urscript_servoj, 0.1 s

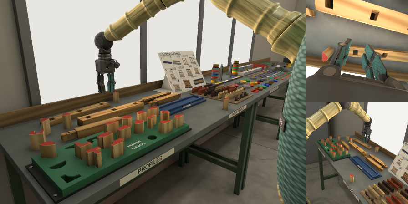R joints 127 17 11 72 -23 -58 30, 913 -336 105, 0 0 -100, 40 92 0, 40. Torso joints 549. Base. Camera 300 518 354, 37 -88 -29, -92 -39 1
servoj([2.2184, 0.2988, 0.2001, 1.2576, -0.4001, -1.0091, 0.5177])
rq_move(165)
set_torso([0.549])
set_base([0.000, 0.000, 0.0000])

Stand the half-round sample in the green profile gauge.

servoj([2.1753, 0.3463, 0.1857, 1.1620, -0.4087, -1.0488, 0.4601])
set_base([0.000, 0.000, -0.0004])
